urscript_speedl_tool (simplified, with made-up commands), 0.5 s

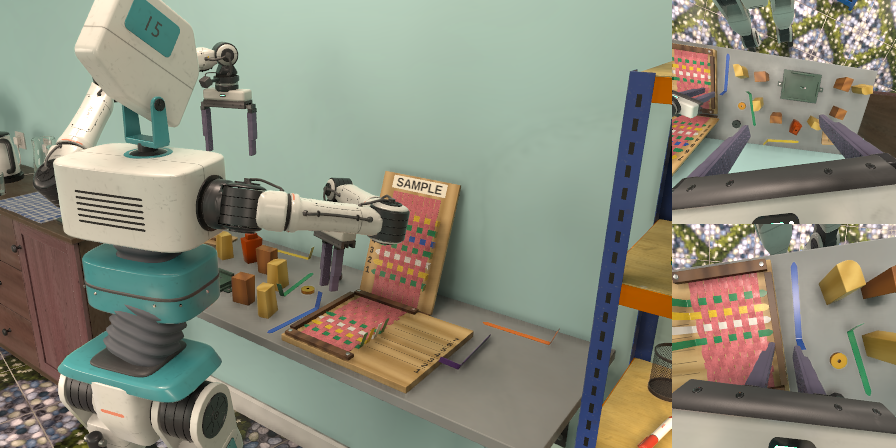R -23 732 1557, -12 99 -10, -57 2 82, 34. L -298 409 1762, 0 100 0, -93 0 38, 128. Base. Camera 816, 0 34 94, 100 1 0

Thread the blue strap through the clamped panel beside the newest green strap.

right: speedl(in_tool([0.001, 0.066, 0.023, 0.04, 0.05, -0.38]), a=5)
right: rq_move(188)
left: speedl(in_tool([0.000, 0.000, 0.000, 0.00, 0.00, 0.00]), a=5)
left: rq_move(0)
set_base([0.000, 0.000, 0.000])
